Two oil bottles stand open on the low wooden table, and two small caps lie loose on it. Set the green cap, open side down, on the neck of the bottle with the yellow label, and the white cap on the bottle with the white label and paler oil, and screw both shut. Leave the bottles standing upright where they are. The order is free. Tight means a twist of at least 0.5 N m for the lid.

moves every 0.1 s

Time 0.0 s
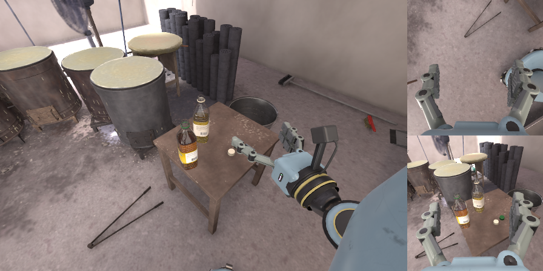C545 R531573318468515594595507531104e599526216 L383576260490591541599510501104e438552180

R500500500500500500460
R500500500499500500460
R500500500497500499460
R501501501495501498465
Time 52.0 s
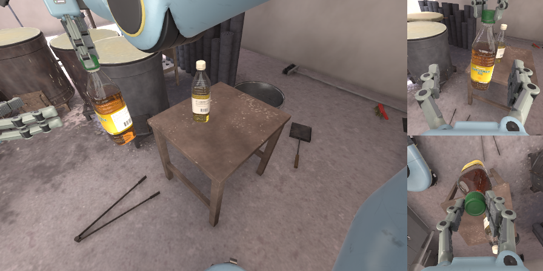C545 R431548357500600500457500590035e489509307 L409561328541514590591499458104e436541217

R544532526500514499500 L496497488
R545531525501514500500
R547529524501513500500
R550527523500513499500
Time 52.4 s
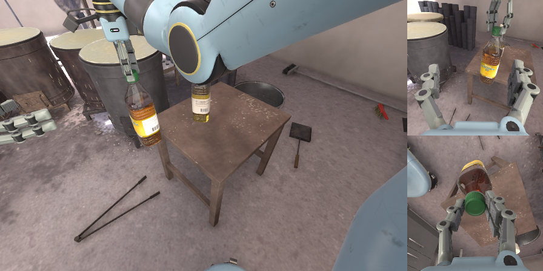C545 R450563368500600500476500597035e502521311 L408560326542514590591499458104e436542215

R551522520500513499500
R552516517500513499500
R550508510500512500500
R547501505500511500500
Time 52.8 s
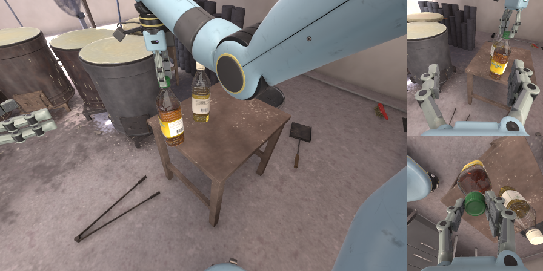C545 R471570374500600500494500600035e519530314 L408560326542514590591499458104e436542215

R538499500500509499500
R529501497500508499500
R518504496500505499500
R510508497500503500500
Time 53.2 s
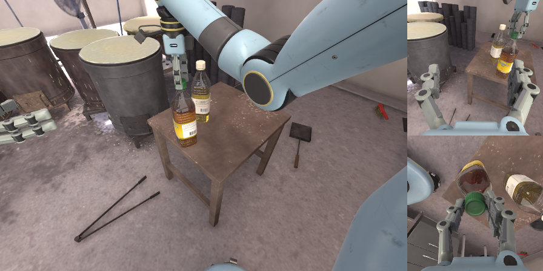C545 R482572373501600500503500600035e530535314 L408560326542514590591499458104e436542215

R504509499
R501508499500501500500
R500502500
R500500499
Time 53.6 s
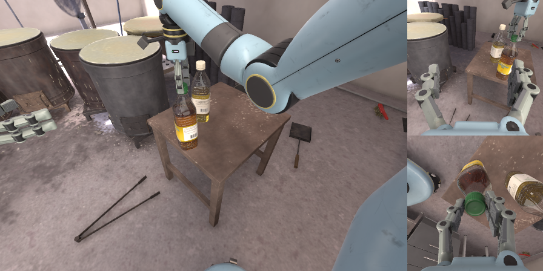C545 R482575373501600500504500600035e531536314 L408560326542514590591499458104e436542215

hold
hold
hold
hold
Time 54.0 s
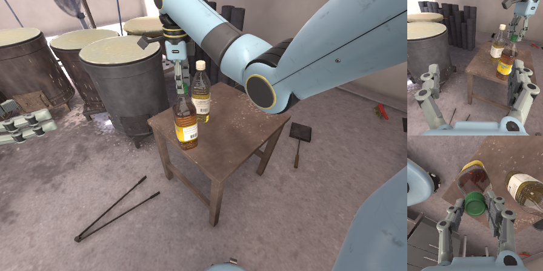C545 R482575373501600500504500600035e531536314 L408560326542514590591499458104e436542215

L499500500
hold
hold
hold
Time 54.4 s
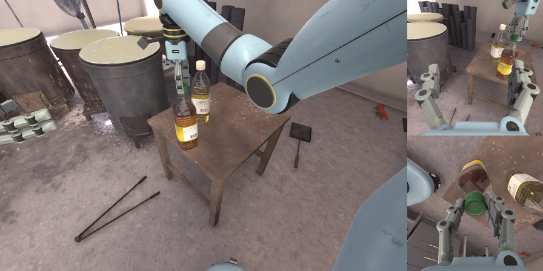C545 R482575373501600500504500600035e531536314 L407560326542514590591499458104e436542215

R500502500500500501525
hold
hold
hold
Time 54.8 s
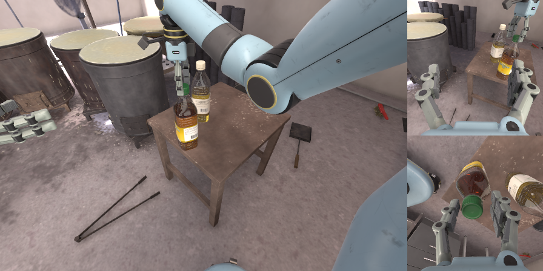C545 R482576373500600500504500600060e531536313 L407560326542514590591499458104e436542215

hold
hold
R500498500
R501491500501500500500
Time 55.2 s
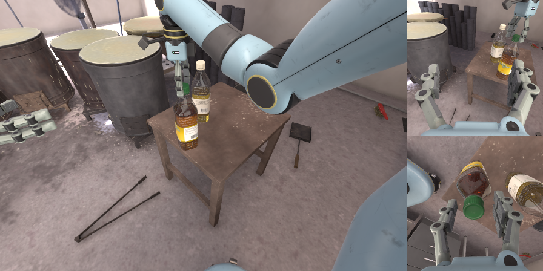C545 R482575373500600500504500600061e531536313 L408560326542514590591499458104e436542215

R501483499503500501500
R503479498506500504500
R504480497510499506520
R506486495513499508500
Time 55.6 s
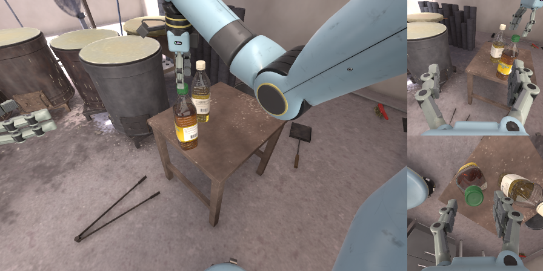C545 R483567373494599511504489599062e536538312 L408560326542514590591499458104e436542215

R508491492514499509500
R510495485514500509500
R512497479513500508500
R514499471512500508500
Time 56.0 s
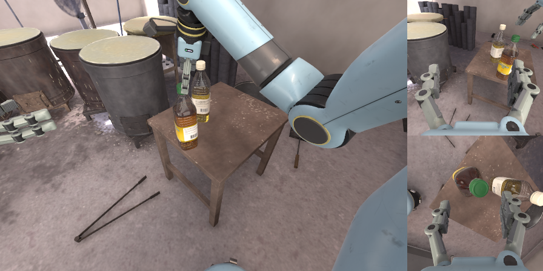C545 R488565366482594530507470595081e550545303 L407560326542514590591499458104e436542215

R516499468512500508500
R515497470512500508500
R513496475510500507500
R510495480507500504500
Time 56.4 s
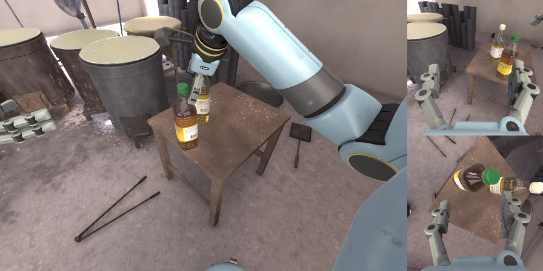C545 R494564355473585545511456589081e567549290 L407560326542514590591499458104e435542215

R508495485503500502500
R504497492501500501500
R502499498
hold
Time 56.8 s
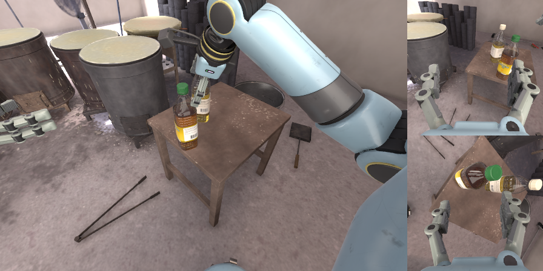C545 R495562352472584547512455588081e572549287 L408560326542514590591499458104e436542215

hold
hold
hold
R500500500
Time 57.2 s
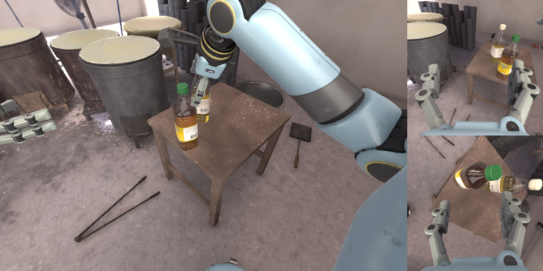C545 R495562352472584546511455589081e572549287 L408560326542514590591499458104e436542215

R499501501
hold
R500500500
hold
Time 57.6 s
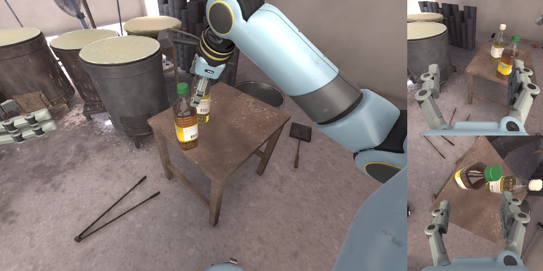C545 R495563352472584546511455589081e571549287 L408560326542514590591499458104e436542215

hold
hold
hold
hold
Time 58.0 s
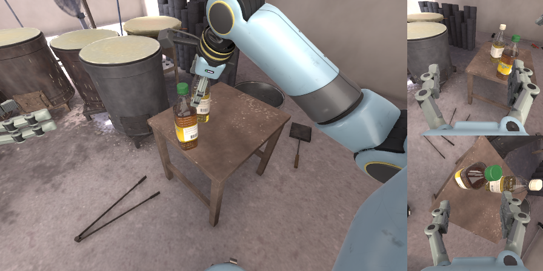C545 R495563352472584546511455589081e572549287 L408560326542514590591499458104e436542215

hold
hold
hold
hold
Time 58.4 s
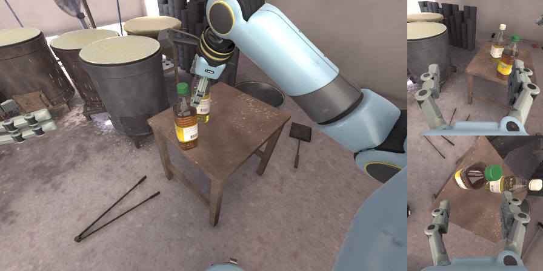C545 R495563352472584546511455589081e572549287 L407560326542514590591499458104e436542215

hold
hold
hold
hold
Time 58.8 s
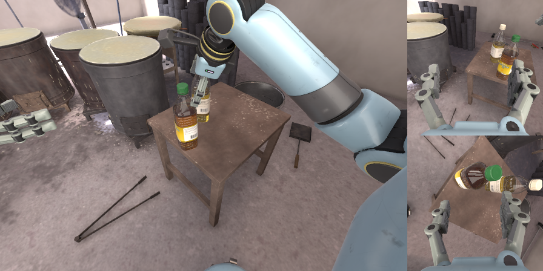C545 R495563352472584546511455589081e572549287 L407560326542514590591499458104e436542215

done
